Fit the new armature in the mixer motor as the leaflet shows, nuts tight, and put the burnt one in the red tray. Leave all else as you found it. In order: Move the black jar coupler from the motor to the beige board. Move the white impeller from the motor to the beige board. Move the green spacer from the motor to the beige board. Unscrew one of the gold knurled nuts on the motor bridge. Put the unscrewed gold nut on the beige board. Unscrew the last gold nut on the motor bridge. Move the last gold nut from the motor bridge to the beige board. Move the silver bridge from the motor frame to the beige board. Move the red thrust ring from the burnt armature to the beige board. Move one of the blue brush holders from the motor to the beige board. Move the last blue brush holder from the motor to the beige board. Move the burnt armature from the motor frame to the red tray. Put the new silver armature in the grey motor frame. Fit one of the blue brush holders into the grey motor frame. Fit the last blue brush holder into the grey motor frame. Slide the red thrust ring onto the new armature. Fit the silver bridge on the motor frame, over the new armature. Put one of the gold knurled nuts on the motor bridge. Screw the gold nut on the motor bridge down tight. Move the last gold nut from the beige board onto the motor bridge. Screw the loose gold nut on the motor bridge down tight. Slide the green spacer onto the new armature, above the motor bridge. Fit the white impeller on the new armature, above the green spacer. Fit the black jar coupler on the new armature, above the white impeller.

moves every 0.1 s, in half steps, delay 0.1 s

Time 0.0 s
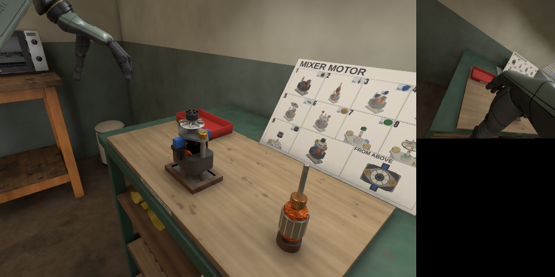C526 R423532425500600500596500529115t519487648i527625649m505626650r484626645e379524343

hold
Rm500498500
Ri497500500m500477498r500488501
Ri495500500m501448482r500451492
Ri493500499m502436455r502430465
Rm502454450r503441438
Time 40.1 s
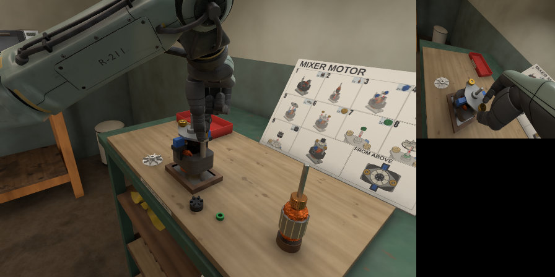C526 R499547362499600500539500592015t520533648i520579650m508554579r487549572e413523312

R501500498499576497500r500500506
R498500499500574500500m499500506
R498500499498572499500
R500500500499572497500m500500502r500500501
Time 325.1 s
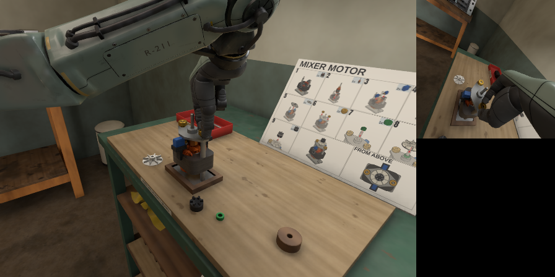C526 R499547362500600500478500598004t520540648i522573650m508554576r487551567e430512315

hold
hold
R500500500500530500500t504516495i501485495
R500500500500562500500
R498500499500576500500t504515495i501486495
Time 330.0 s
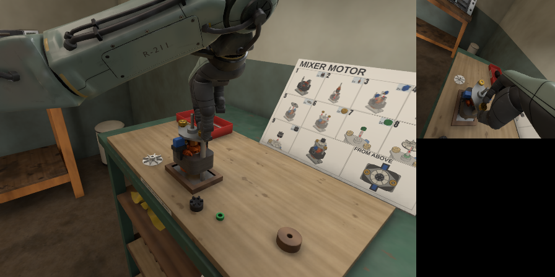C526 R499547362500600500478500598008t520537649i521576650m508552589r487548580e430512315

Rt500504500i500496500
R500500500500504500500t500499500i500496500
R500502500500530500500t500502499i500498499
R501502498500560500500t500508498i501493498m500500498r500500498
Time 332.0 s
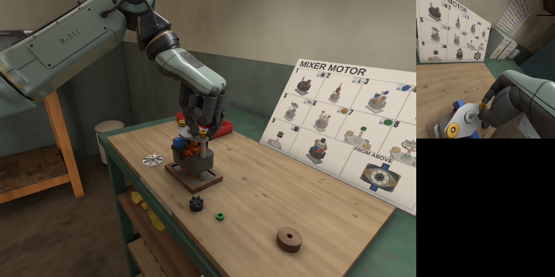C526 R499547361501600500593499463005t519540648i522573650m508554576r487551567e403525324

hold
hold
R500500500500502500500t502512497i501490497
R501500498500506500500t501505499i501496499
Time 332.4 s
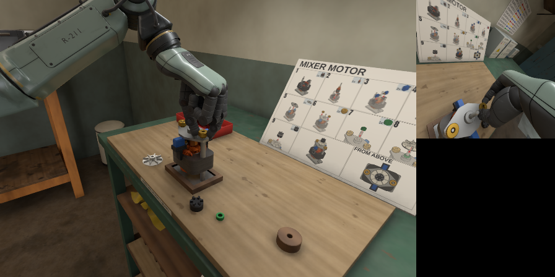C526 R499547361500600500593500463005t519539648i522573650m508554576r487551567e403525324

R501498498t500499500i500501500
R500498500500496500500
R500498500500470500500
R500500500500442500500t500500499i500501500
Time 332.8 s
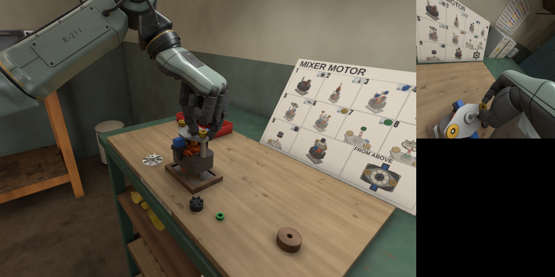C526 R499547361500600500595500470008t520537649i522574650m508555576r487551567e403525323

R501500498500428500500t500498500i500503500
R501500498500426500500t500496500i500504500
R500500500502428501500
R502500501502428501500t500497500i499501500m500499504r500499503
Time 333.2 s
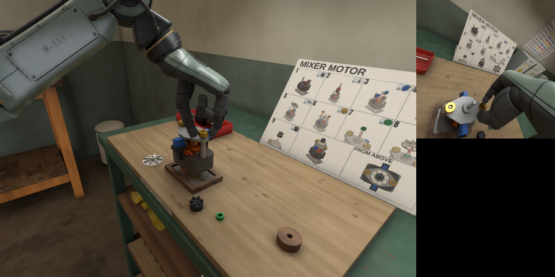C526 R499547361500600499597501525013t520534649i522578650m508555576r487551567e401527316

R502500501503426499500t500499500m500498508r500497507
R500498500503426499500i499501500m500498509r500497508
R500498500502426501500m500499507r500498507
R500500500501426503500m499500506r500500505
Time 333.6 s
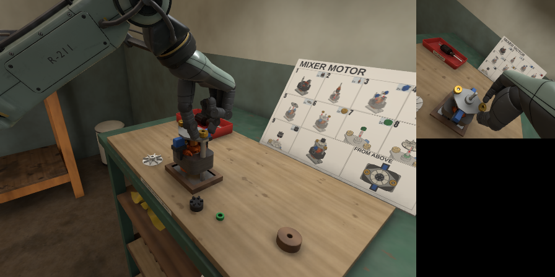C526 R499547361501600499568500573014t519533649i521579650m508552585r487548576e407525313

R502500501501422503500m500500503r500500504
R499500502502418501500m500500503
R499498502502418501500
R500498500501420503500
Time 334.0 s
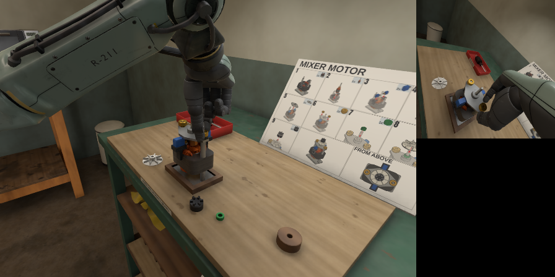C526 R499547362501600500514500599014t519533649i520579650m508552589r487548580e421519313

R500498500501426503500
R500498500500454500500
R499498502500484500500
hold
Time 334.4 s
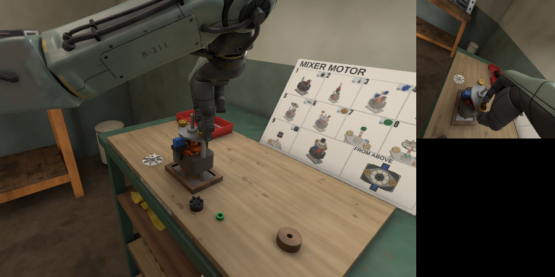C526 R499547362501600500478500598014t519533649i520579650m508552589r487548580e430512315

hold
hold
hold
R500504500t500503500i500498500
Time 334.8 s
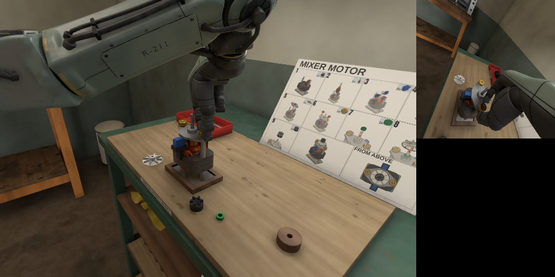C526 R499547362500600500478500598014t519533649i520579650m508552589r487548580e430512315

R500504500t500505500i500496500
hold
Rt500504500i500496500
Rt500499500i501496500
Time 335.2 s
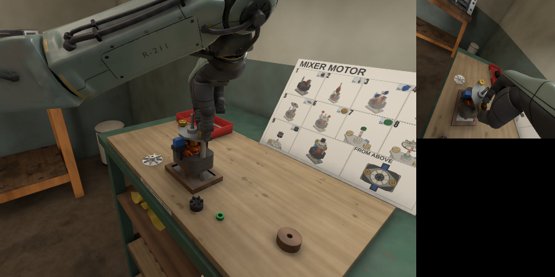C526 R499547362500600500478500598008t520537649i521576650m508552590r487548580e430512315

R500500500500504500500t500499500i501496500
R500500500500530500500t500504499i500497499
R501502498500560500500t501511497i501492497m500500497r500501497
R499500497500576500500t502516496i502487496m500499496r500500496
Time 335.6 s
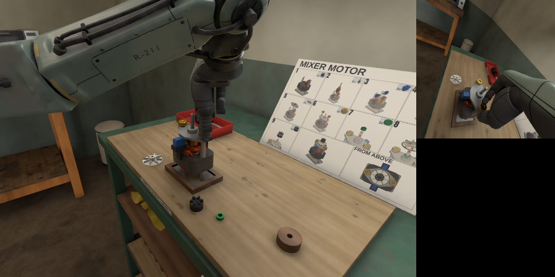C526 R499547362500600500502500600006t519538648i521573650m508552589r487548579e424516313

R499500497500580500500t502515496i502487496
R498500499500580500500t503514496m500500496r500500497
R498500499501578498500i502486495m500500496r500500497
R500500500501576498500m500500496r500500497
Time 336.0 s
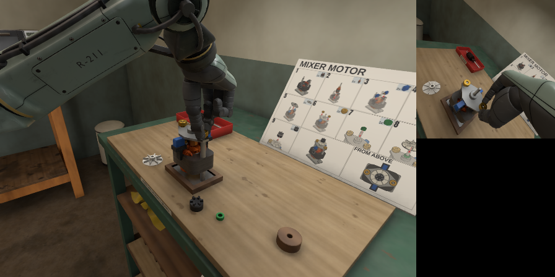C526 R499547361499600500559500581004t518540648i521573650m508552584r487549574e410524312

R500500500498572499500m500500496r500501497
R498500499498570499500t504514496i502487496m500500496r500501497
R498500499499572497500
R500500500498572499500m500501497r500501497
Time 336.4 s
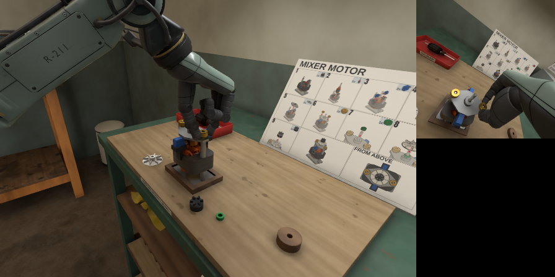C526 R499548361500600501593500537004t518539648i522573649m508552579r487549571e401527315

R500500500498570499500
R499500502498570499500
R499500502498572499500t504514496m500502498r500502498
R500498500498570499500
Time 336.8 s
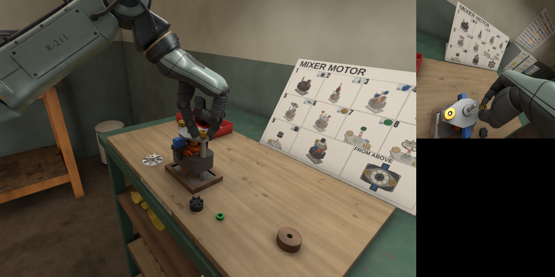C526 R499548361500600501599500483005t518539648i522572649m508553577r487551568e401526321

R500498500498544499500
hold
R500498500499502502500
hold
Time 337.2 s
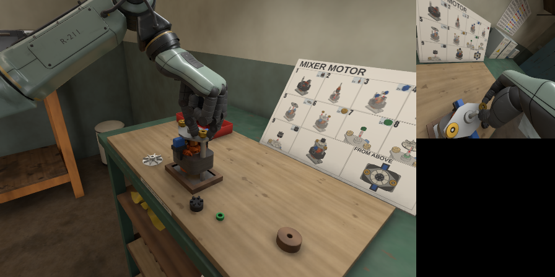C526 R499547361500600500593500464005t518539648i522573650m508554575r487552567e403525324

R502500501
Rt503512497i501490497
R500498500500504500500t501504499i500496499
R500498500500506500500t500499500i500501500
